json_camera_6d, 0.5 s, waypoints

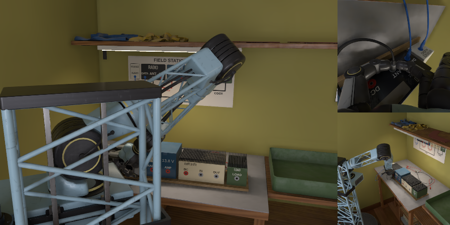R -223 260 1412, -52 57 63, -73 -68 2, 10, tips 0 -19 156, 30 124 158, 0 14 159, -30 122 159. Base. Camera 636, 1 -97 -24
{"arm": {"position": [-0.223, 0.260, 1.412], "rotation": [-0.444, 0.454, -0.773, -0.731, -0.682, 0.019], "gripper": 0.010, "thumb": [0.000, -0.019, 0.156], "index": [0.030, 0.124, 0.158], "middle": [0.000, 0.014, 0.159], "ring": [-0.030, 0.122, 0.159]}, "base": [0.000, 0.000, 0.000]}

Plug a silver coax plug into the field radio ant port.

{"arm": {"position": [-0.223, 0.258, 1.414], "rotation": [-0.441, 0.456, -0.773, -0.733, -0.680, 0.017], "gripper": 0.012, "thumb": [0.000, -0.021, 0.156], "index": [0.030, 0.124, 0.158], "middle": [0.000, 0.016, 0.158], "ring": [-0.030, 0.122, 0.160]}, "base": [0.000, 0.000, 0.001]}
